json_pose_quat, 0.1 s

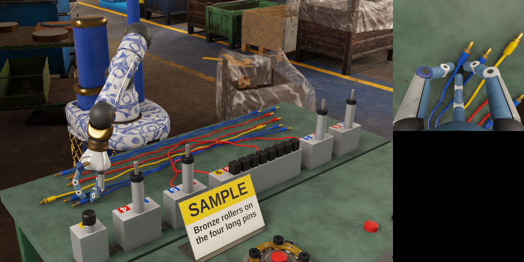R 487 -353 15, 2 -27 -96, -100 -7 0, 18, tips 0 -18 147, 16 10 147, -13 8 144. Base. Camera 1652 -839 764, -73 56 -40, 61 79 -1
{"arm": {"position": [0.487, -0.353, 0.015], "rotation": [0.091, 0.724, -0.676, 0.100], "gripper": 0.018, "thumb": [0.000, -0.018, 0.147], "index": [0.016, 0.010, 0.147], "middle": [-0.013, 0.008, 0.144]}, "base": [0.000, 0.000, 0.000]}

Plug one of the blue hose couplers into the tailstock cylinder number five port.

{"arm": {"position": [0.488, -0.354, 0.010], "rotation": [0.093, 0.725, -0.676, 0.099], "gripper": 0.012, "thumb": [0.000, -0.013, 0.147], "index": [0.011, 0.007, 0.147], "middle": [-0.013, 0.008, 0.147]}}
